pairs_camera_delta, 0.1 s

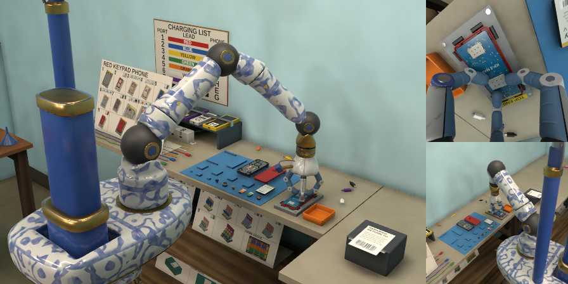R 286 175 1680, 0 92 39, 20 -39 90, 30, tips 0 -23 132, 19 11 132, -20 12 133. Base. Camera 838, 0 -92 -39

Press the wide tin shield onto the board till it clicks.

position x=+0 y=+0 z=+0 grip=+1 thumb thumb_x=+0 thumb_y=+0 thumb_z=+0 index index_x=-1 index_y=+0 index_z=+0 middle middle_x=+0 middle_y=+0 middle_z=+0 | base forward=+0 left=+0 turn_left=+0.0
